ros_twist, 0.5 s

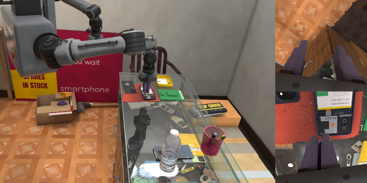R 531 -285 1019, 0 0 -100, 95 -30 0, 9. L 475 253 1061, 0 -1 -100, 100 0 0, 50. Base. Camera -258 -1244 1723, 52 69 -50, 82 -56 9

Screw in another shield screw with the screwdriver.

right_twist: {linear: {x: 0.003, y: -0.004, z: 0.000}, angular: {x: 0.00, y: 0.00, z: -2.25}}
right_gripper: {position: 0.000}
left_twist: {linear: {x: 0.000, y: 0.000, z: 0.000}, angular: {x: 0.00, y: 0.00, z: 0.00}}
left_gripper: {position: 0.050}
cmd_vel: {linear: {x: 0.000, y: 0.000}, angular: {z: 0.000}}
